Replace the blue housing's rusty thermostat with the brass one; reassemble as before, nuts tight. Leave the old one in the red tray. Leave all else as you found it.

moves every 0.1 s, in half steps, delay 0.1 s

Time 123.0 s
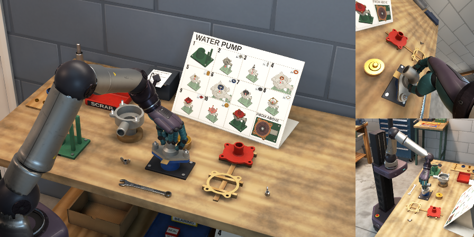C534 R501773624500600500593500462032t515524624i524571625m506571625r490540566l479539560e443680559

Rt500504500i500496500m500496500
Ri500496500m500496500
R502500496t500499500i500496500m500496500
Rt500501500i500501500m501500500
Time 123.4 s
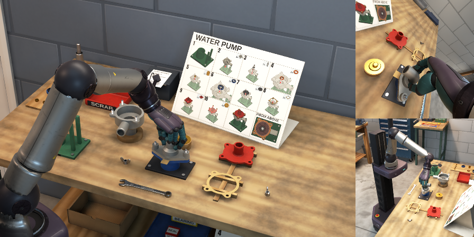C534 R501773624500600500593500462026t515526625i524566625m506567625r490540566l479539560e443680559

R500500498t500506499i499500500m500499500l500501499
Rt500512498i499497499m500498499r500500497l501500497
R500496498t501512497m500496498l501500497
R500488498i500495499m500494498r500500497l501500497
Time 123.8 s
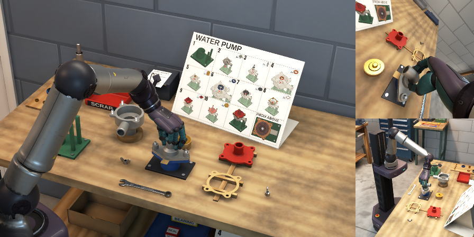C534 R502773624500600500593500462025t515527625i523566625m506567625r490540564l479539558e443680559

R500478498t500509498i500496499r500500497l501500497
R500468498t500507498m500495499r500500497
R500460498t500509498r500500497l500500498e492492486
R500454498t500510498i499496499r500500497l500500498e492492486
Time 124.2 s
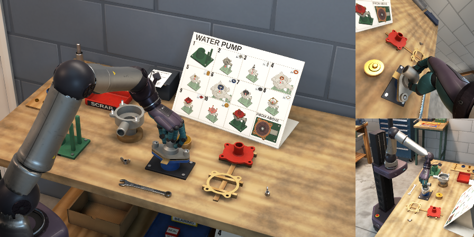C534 R502770624500600500593500462024t515527624i524565625m507566625r490540561l480539555e442679558

R500452498l500501498
R498448498t501510498m499495498r500501498
R498454498l500501499
Rr499501499l500501499
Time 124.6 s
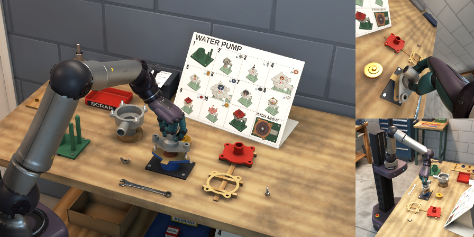C534 R502762624500600500593500462024t515527624i524566625m506567625r491541558l479540553e440678556

Rr499501499
hold
R500496498r500501499l500501499
hold
hold
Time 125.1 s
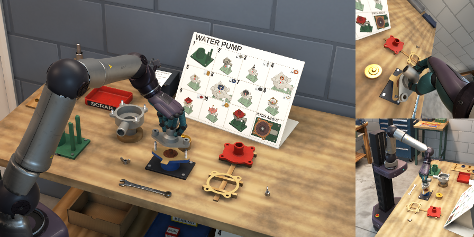C534 R502760624499600500593500462024t515527624i524566625m506566625r490542556l478542551e439677556

R494488498
R486480498
R464476496
R440480494502500498500
R408486492
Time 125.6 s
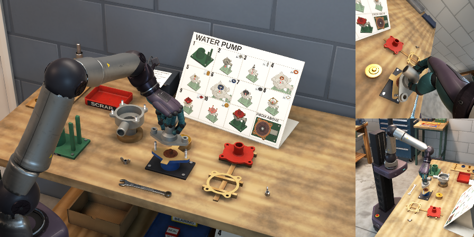C534 R499757624500600500593500462024t516527624i524566625m506566625r490542556l478542551e436676555

R386490493502498498500
R370494493502498498500
R362496491502498498500
R358498491502500498500
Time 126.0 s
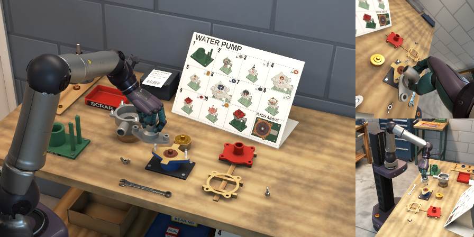C534 R481756623501600501593499463024t516527624i524566625m506566625r490542556l478542551e424671552

R358500491502500498500
R360508491502498498500e452490480
R366524491502498498500
R390556491
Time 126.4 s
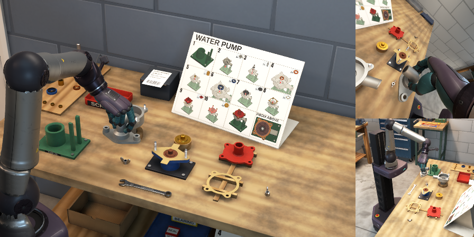C534 R458757622503600503593498464024t516527624i524566625m506566625r490542556l478542551e415669548

R416588492
R450610494
R474614496
R490600496
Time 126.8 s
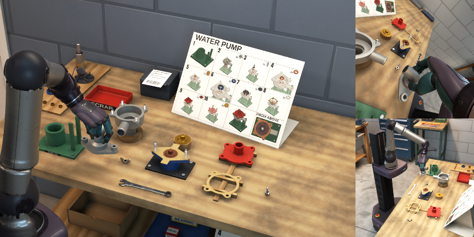C534 R445771621504600503593498464024t516527624i524566625m506566625r490542556l478542551e421671555

R496584496e550526554
R500560496502500500500e538520540
R500540498
R500520498
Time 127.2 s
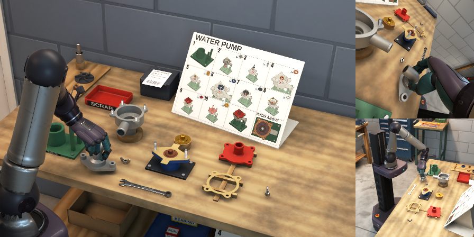C534 R444784621503600503593498464024t516527624i524566625m506566625r490542556l478542551e428675563

hold
hold
hold
R500500498t500506499i500498500m500497499
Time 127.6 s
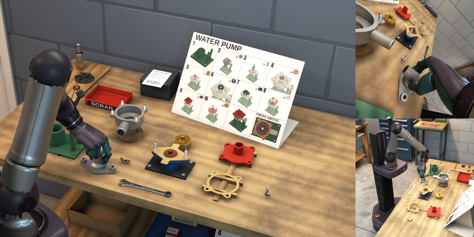C534 R444786621504600504593498464024t516527625i524566625m506566625r490542556l478542551e429675564

Rt500501500i500499500m500499500
Rt500498500i500502500m500502500
Rt500496500i500504500m500504500
Rt500494500i500507500m500506500r500499502l500499501
Ri500505500r500499504l500498504
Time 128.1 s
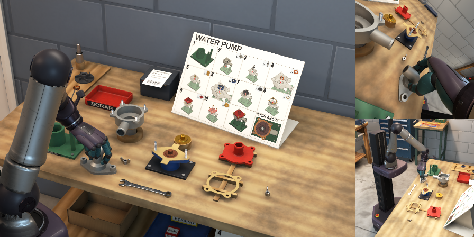C534 R444786621503600504593498464032t515523625i524570625m506571625r490542557l478541551e429675564

Rt500498500l500499503
Rr500499506l501499505
R500494496m501500500
R500486496r500500504l501499504
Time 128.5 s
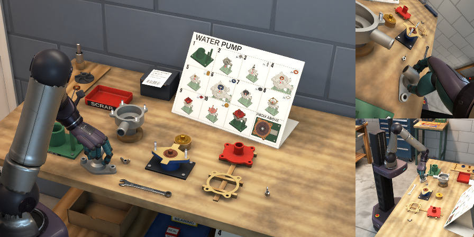C534 R444786621503600504593498464037t515521625i524573625m506573625r490540563l479539557e429675564

R500474496r500500502l500500502
R500462498r500500502l500500502
R500454498
R500448498
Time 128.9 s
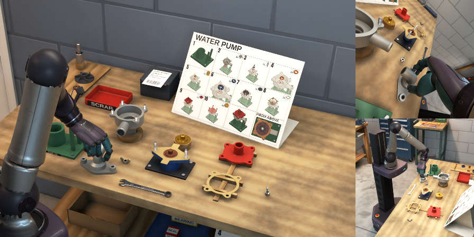C534 R444781621503600504593498464037t515521625i524573625m507573625r490540566l479539559e426673560

R504444498
R508442498500498500500
R526444498500492500500
R554454500498484500500
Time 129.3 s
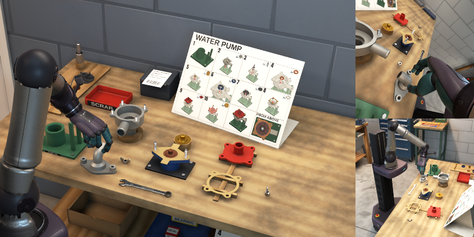C534 R445772621503600504594498465037t515521625i524573625m507573625r490540566l479539560e420671554

R582468502498478502500
R600480501498472502500
R608490501498470502500
R610494501500470500500e518502484
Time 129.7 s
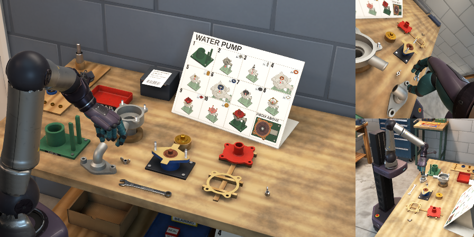C534 R459768622502600503598499478037t515521625i524573625m507573625r490540566l479539560e419670550

R610498501500470500500
R610498501498470500500
R608498501498468500500
R608498503498470500500
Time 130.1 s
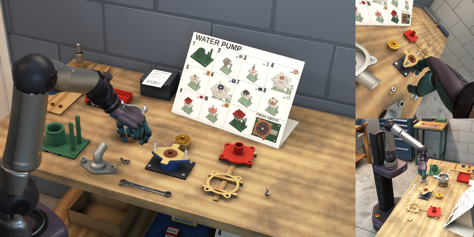C534 R477768623500600502600500495037t515521625i524573625m507573625r490540566l479539560e424671548

R608498501498470500500
R604500501500472500500
R594498502500474500500
R580498502500478498500e548516492
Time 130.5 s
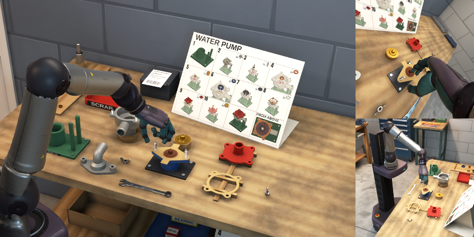C534 R494768623500600500599500512037t515521625i524573625m507573625r490540566l479539560e431673548

R558498500500484498500
R534500500500490498500
hold
hold
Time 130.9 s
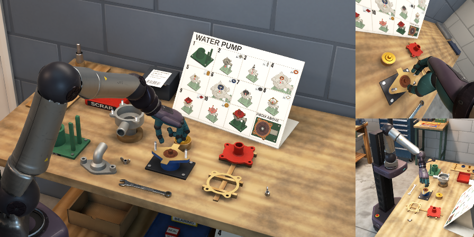C534 R501768623500600500598500519037t515521625i524573625m507573625r490540566l479539560e436675547

hold
hold
R498512498t500503500i500499500m500499500
R498526498t500507499i500497500m500497500r500500499l500500499
R498542498t500503500i500499500m500499500r500500499l501500500
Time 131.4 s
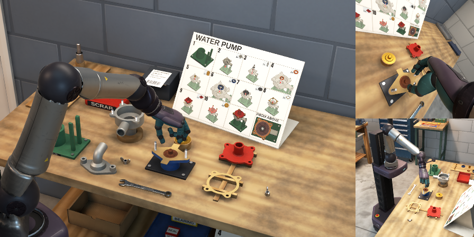C534 R501770624500600500598499519033t515524625i524571625m507572625r490540566l479539559e437675547

R498548498t500506499i500497500m500497499r500500499l500500499
R498546498t500501500i500499500m500499500r500500501l500500501
R498536498t500505499i500497500m500497500r500500499l500500499
R498524498t499500500i500499500m499500500r500500501l500500501
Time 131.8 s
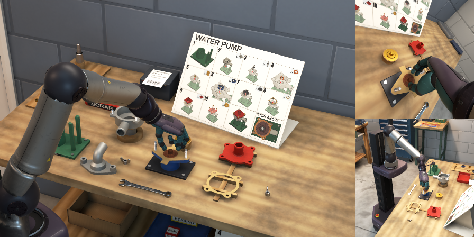C534 R501777624500600500598500519026t515528624i524569625m507569625r490540566l479539559e440677550

Rt500497500m500499500
hold
hold
hold
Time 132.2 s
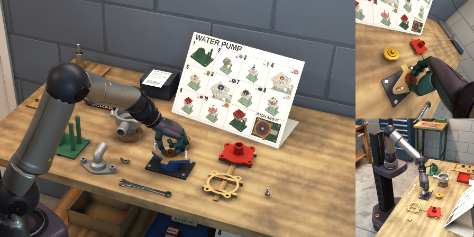C534 R501779623500600500598500519028t515525624i524568625m507569625r490540566l478539560e440677550

Rt500504500i500495500m500495500
hold
Ri500495500m500495500
Rt500503500i500495500m500495500
Rt500503500i500495500m500495500
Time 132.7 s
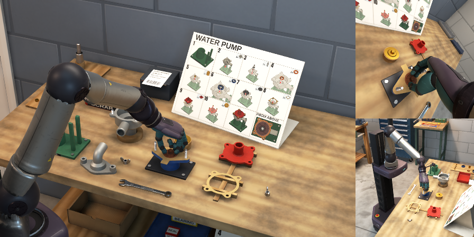C534 R501779624500600500598500519019t515529624i524563625m507563625r490540566l478539560e440677551

Rt500503500i500495500m500495500
Rt499503500i500495500m500495500
Rt499503500i500495500m500495500
Rt500504500i500494500m500497500
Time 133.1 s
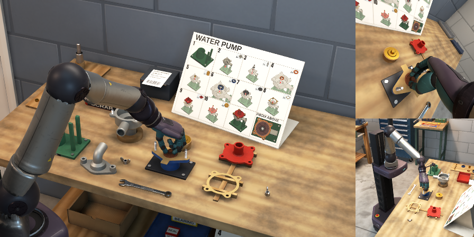C534 R501779624500600500598500519010t515532624i524557626m507557626r490540566l478539560e440677550

Rt500503499i499498499m500498499r500500499l501500499
Rt501507498i499497498m499497498r500500498l501500498
Rt501511496i498495497m499495497r500500497l501500497
R498498498t501510497r500500497
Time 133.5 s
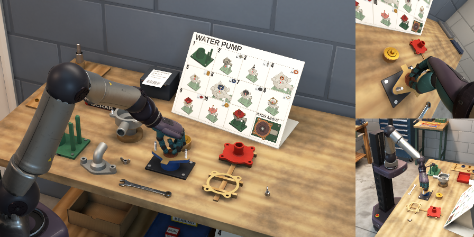C534 R501779624500600500598500519008t515533624i524556625m506556625r490540565l479539559e440677550

R498492498t501510497i499494498m500494497r500500497l501500497
R500486498m500494498r500500497
R500478498r500500497l500500498
R500472498t501510497r500500497l500500498
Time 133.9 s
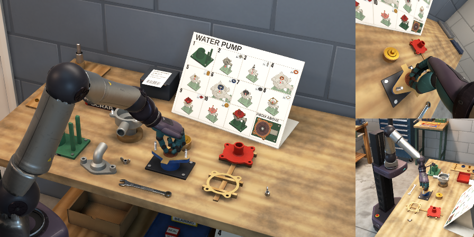C534 R501778624501600500598499519007t515534624i524555625m506556625r490540561l480539555e440676550

R500466498
R500460498r500501497l500501498
R498458498
R498456498e488494484
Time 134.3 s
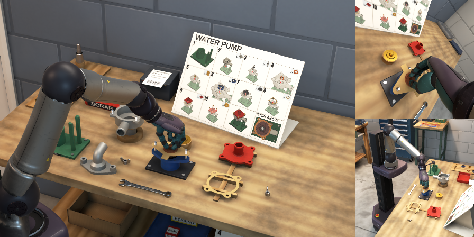C534 R501772623501600500598499519006t515534624i524555625m506555625r490540558l479540553e437675548

R498456498r499501499l500501499
R500458498
R500470498
Rr500502499l500501499
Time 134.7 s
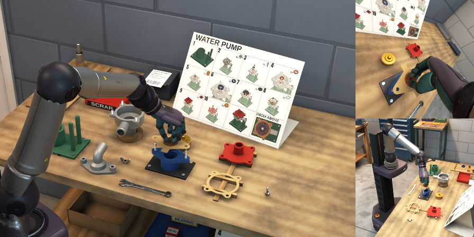C534 R501766623501600500598499519006t515534624i524555625m506555625r490541557l478541552e435674546

R500494498500500502500
hold
hold
hold
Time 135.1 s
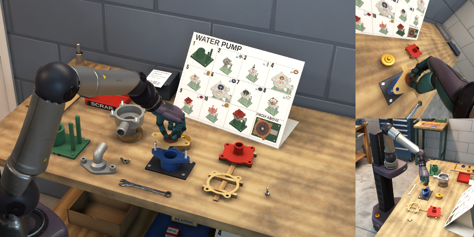C534 R501765623500600500598500519006t515534624i524555625m506555625r490543556l478542551e435674546

R498482498
R498464500
R494440506500496498500
R488428518500492500500
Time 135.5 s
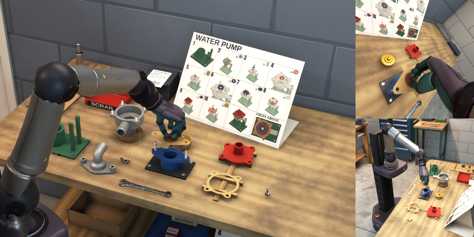C534 R501762624500600500598500519006t515534624i524555625m506555625r490543556l478542551e433673545

R472430544500484500500
R454442570500476500500
R440462594500468500500e518508518
R433478606500462500500e532514526
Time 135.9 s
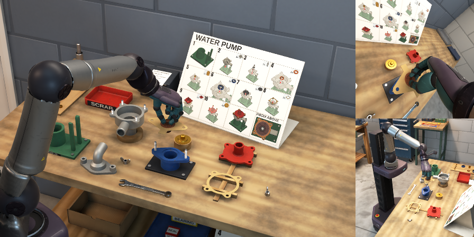C534 R497751631500600500596500528006t515534624i524555625m506555625r490543556l478542551e432673546

R431490610500460500500e540520534
R429496612502460500500e540522542
R429498612502460500500e540526548
R429498612502460500500e540528554
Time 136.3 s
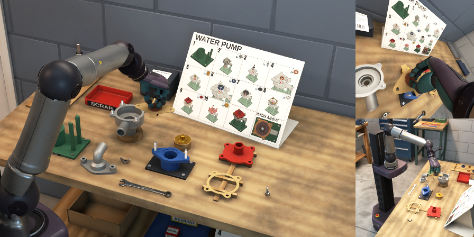C534 R486750650500600500588500548006t515534624i524555625m506555625r490543556l478542551e439676552

R429498610500462500500e540532560
R429498610500462500500
R429498612500460500500
R431498612502460500500
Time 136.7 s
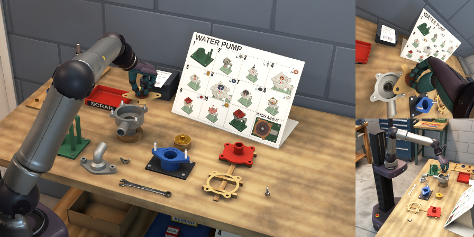C534 R474750668500600499575500566006t515534624i524555625m506555625r490543556l478542551e445682563

R431498612502460500500
R431498610502460500500e522554584
R429498610502460500500e518560588
R429500610502460500500e512564594
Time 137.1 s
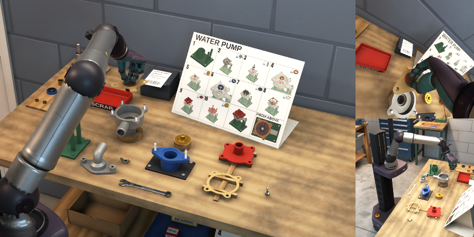C534 R463750687500600499558500581006t515534624i524555625m506555625r490543556l478542551e449690576

R429498610502462500500e501566598
R431500610502462500500
R431508610500462500500
R435522604500464500500
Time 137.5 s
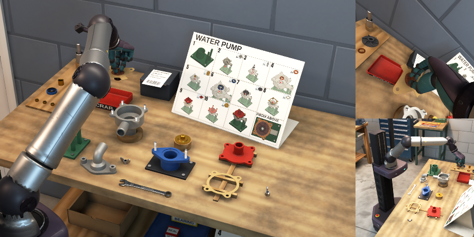C534 R452750705500600500539500592006t515534624i524555625m506555625r490543556l478542551e448701592

R446550584502470500500
R462576560502478500500
R480588532502486500500
R490586514e514538518
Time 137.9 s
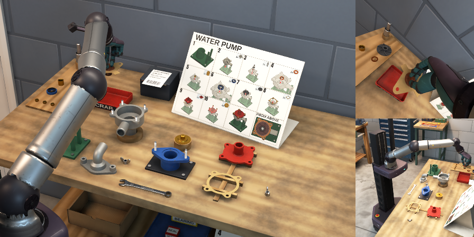C534 R444758719500600499524501597006t515534624i524555625m506555625r490543556l478542551e445711603

R496572502
R498556498
R500532498
hold
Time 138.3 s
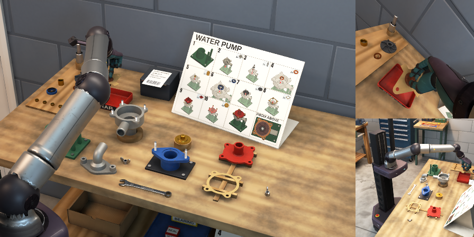C534 R443770720500600500521500598006t515534624i524555625m506555625r490543556l478542551e447715604

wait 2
R500498496
hold
R500506496
R502520494
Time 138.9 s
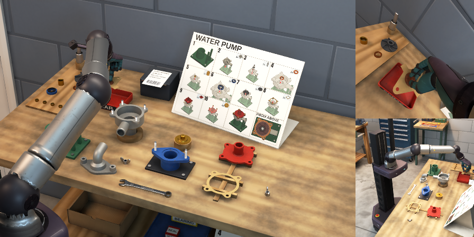C534 R443771721500600500522500598006t515534624i524555625m506555625r490543556l478542551e447715604

R502534492
R502542490
R502542490
R502544490
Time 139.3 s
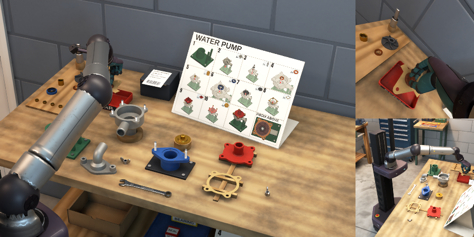C534 R443777720500600500522500598006t515534624i524555625m506555625r490543556l478542551e448716604

R502538492
R500530492
R500516494
R500506496
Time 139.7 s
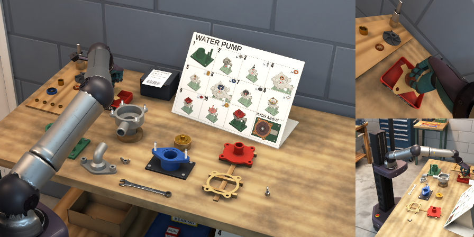C534 R443783719500600500522500598006t515534624i524555625m506555625r490543556l478542551e449717604

hold
hold
hold
Rt500508498i498495498m500495497
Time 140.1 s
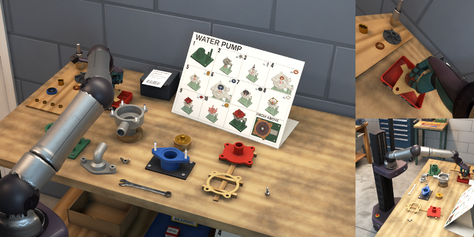C534 R443784719500600500522500598006t515534624i524555625m506555625r490543556l478542551e449717604

Rt500503499i499498499m500498499
Rt500499500i500501500m500501500
Rt500497500i501503500m500504500
Rt500496500i500505500m500505500
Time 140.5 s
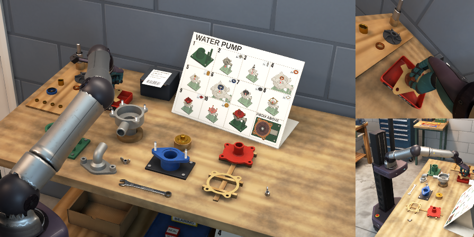C534 R443784719500600500522500598010t515532624i524557625m506557625r490543556l478542551e449717604

Rt500489500i500514500m500514500r500498503l501498502
Rt500493500i500511500m500511500r500498506l500499503
Rt500497500i500507500m500507500r500498506l501498506
Rm500501500r500500502l500499504
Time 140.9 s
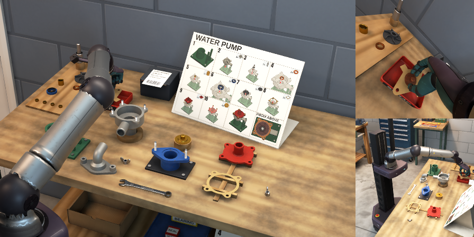C534 R443784719500600500522500598031t515524624i524569625m506570625r490541561l478540554e449717604

Rr500500502
Rr500500502l500500502
R500488496
R500476496r500500502
R500460498r500500502l500500501e500496496
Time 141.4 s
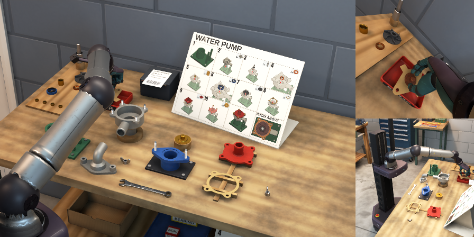C534 R443783719500600500522500598030t515524624i524569625m506569625r490541564l478540558e449716604

R500452498
R502462498l501500501
R502476496
R500490496
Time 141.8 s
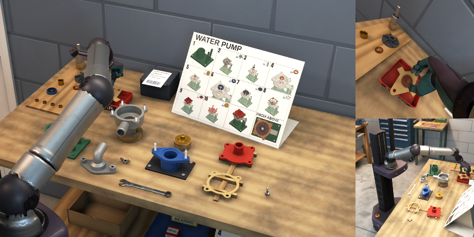C534 R443777719500600500522500598030t515524624i524569625m506569625r490541566l479539559e449715603

hold
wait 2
Rt500496501i499505501m500496498
Rt500485502i497517502m499483486
Rt500473501i496528501m499477470
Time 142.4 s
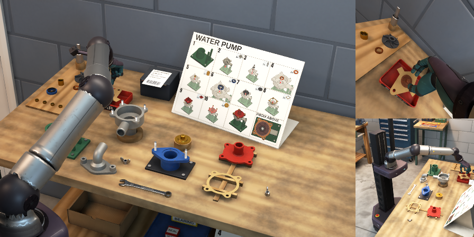C534 R443776719500600500522500598035t515519625i523576627m506562621r490541566l479539559e449715603

Rt500470498i493528497m500481460
Rt500479497i494518496m501492467
Rt500489497m501498484
Rm500499494
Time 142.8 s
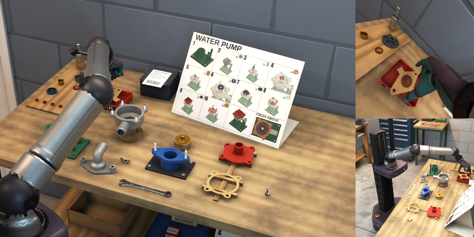C534 R443776719500600500522500598070t515489623i516605624m506543578r490541566l479539559e449715603

Rm500500496
R500498496500502500500t500510501i499495501
R504498494500508500500t500516501i499489502
R508498490502514500500t500516497i500487501
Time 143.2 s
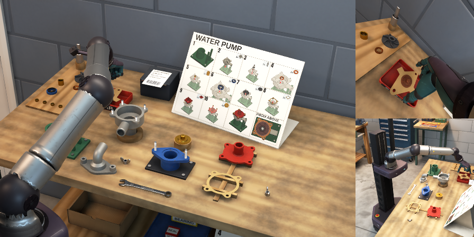C534 R443777719500600500523500597059t515497624i515599625m506543574r490541566l479539559e449715603

R512496488502520500500t500512491i500487495
R514496486502524500500t501512484i500489490
R516498484500524500500t501510486i501488483
R514498484500524500500t501512491i501490487
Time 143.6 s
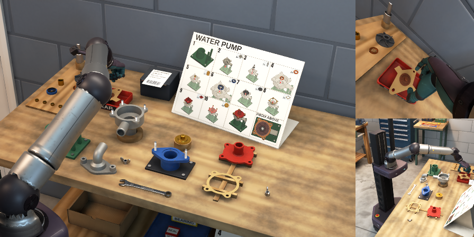C534 R445776717500600501534499594032t516515610i515581615m506543574r490541566l479539559e447712602

R514498484500524500500t500504497i502490493
R512498486500524500500t500505499i500497498
R512496486500524500500i500496500
R514498486500524500500i500498500
